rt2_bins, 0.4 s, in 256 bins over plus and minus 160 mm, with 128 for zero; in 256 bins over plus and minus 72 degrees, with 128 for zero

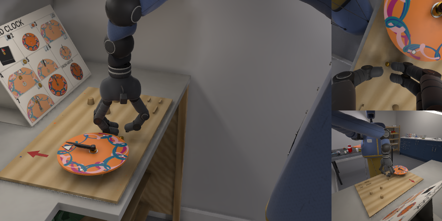R 648 101 36, 0 0 -100, 64 77 0, 15, tips 0 -19 158, 15 19 160, -15 18 160. Base. Camera -61 734 631, 57 -66 -49, -75 -67 3

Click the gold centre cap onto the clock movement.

0 129 128 114 128 128 128 239 128 128 128 128 126 128 128 126 128 128 128 128
